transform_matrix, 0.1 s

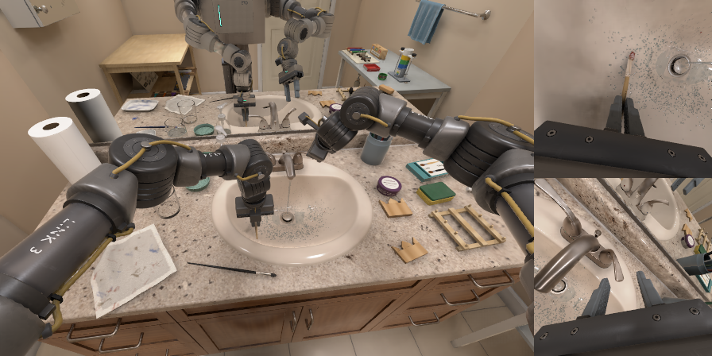R 729 -212 1001, 67 0 -74, 63 -52 57, 45. L 573 -4 824, 7 0 -100, 3 -100 0, 6. Base. Head -5 44. Camera 131 -7 1462, 71 -6 -70, -8 -100 0
right matrix: 0.390 0.631 0.671 0.729 0.852 -0.523 -0.004 -0.212 0.348 0.573 -0.742 1.001; gripper: 0.045
left matrix: 0.997 0.034 0.073 0.573 0.034 -0.999 0.000 -0.004 0.073 0.003 -0.997 0.824; gripper: 0.006
base: 0.000 0.000 0.000
head: -0.079 0.776

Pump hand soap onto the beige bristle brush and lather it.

left matrix: 0.997 0.035 0.073 0.601 0.035 -0.999 0.000 -0.002 0.073 0.003 -0.997 0.825; gripper: 0.000
